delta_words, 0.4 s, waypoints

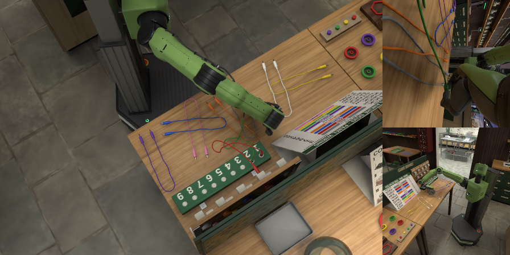R 137 1653 773, 15 65 75, -98 1 19, 0, tips 19 39 105, 18 61 108, 7 44 63, -10 42 56. Base. Camera 2512, -5 93 36, 100 6 0

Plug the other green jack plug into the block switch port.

R right 2 down 8 away 9 tipnear 1 ccw 2 tipleft 1t502516489i504483489m500500500r500500500 B500500500
